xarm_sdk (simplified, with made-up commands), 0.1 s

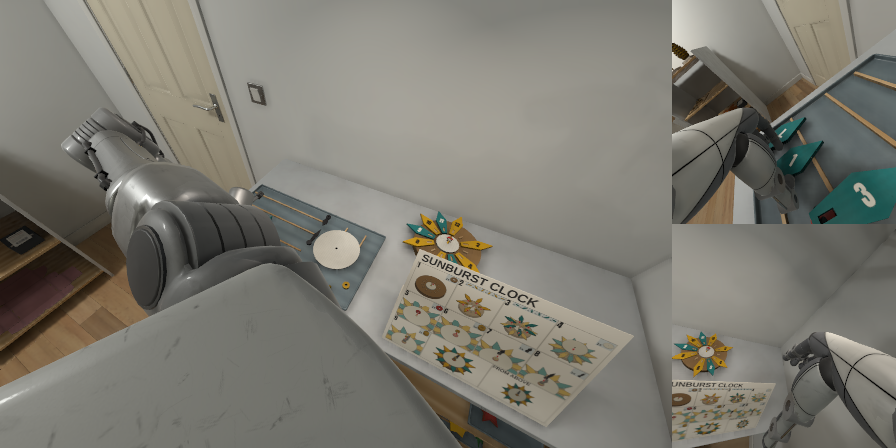R 449 2 1464, 0 0 -100, 100 0 0, 104, tips 9 -10 133, 25 112 135, 7 113 135, -11 113 131. L 85 791 876, 0 0 -100, 48 -88 0, 25, tips 15 -22 122, 17 -79 124, 7 -47 80, -11 -43 71. Base. Head 59 50. Camera 93 69 1618, 34 55 -76, 85 -52 0
right.set_servo_cartesian([449.0, 1.9, 1464.3, -179.9, 0.1, 90.0])
right.set_gripper_position(850)
right.move_thumb(8.8, -10.0, 133.1)
right.move_index(24.9, 112.3, 134.9)
right.move_middle(6.5, 112.7, 135.3)
right.move_ring(-11.4, 113.1, 131.3)
left.set_servo_cartesian([84.8, 791.0, 875.8, 179.9, -0.1, 28.9])
left.set_gripper_position(206)
left.move_thumb(14.9, -21.7, 122.3)
left.move_index(16.7, -79.3, 123.5)
left.move_middle(6.9, -46.8, 80.4)
left.move_ring(-10.7, -43.5, 71.4)
base.move(0.0, 0.0, 0.0)
head.move(58.6, 49.7)

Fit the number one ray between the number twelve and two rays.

right.set_servo_cartesian([449.2, 2.4, 1464.3, -179.9, 0.1, 90.0])
right.move_thumb(8.8, -9.9, 133.1)
right.move_index(24.9, 112.2, 134.9)
right.move_ring(-11.4, 113.0, 131.4)
left.set_servo_cartesian([85.2, 791.3, 865.4, 180.2, -0.2, 29.0])
left.set_gripper_position(209)
left.move_thumb(15.3, -21.7, 122.3)
left.move_index(16.6, -79.2, 123.6)
left.move_middle(6.9, -46.8, 80.5)
left.move_ring(-10.7, -43.8, 71.3)
